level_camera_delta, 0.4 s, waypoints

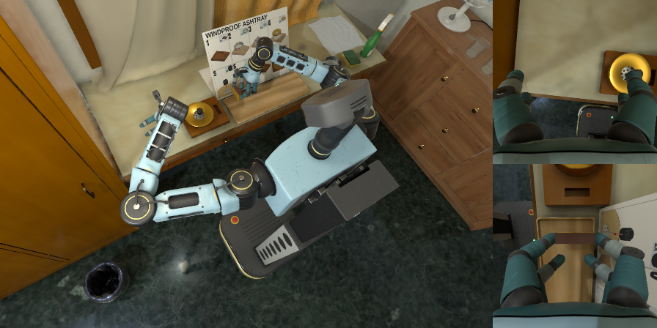R 115 1018 804, -29 94 -18, -52 1 86, 49, tips 19 -32 131, 19 33 131, -19 22 130, -19 -24 130. L -179 944 581, -29 88 38, 80 0 60, 112, tips 19 77 125, 19 -77 125, -19 -77 124, -19 77 125. Base. Camera 1903, 12 91 40, 99 -13 0

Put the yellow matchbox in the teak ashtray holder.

R437508468500500501485t500508499i500487498m500498499r500503499 L500500500500500500499i500500500m500499499r500501499 B500500500
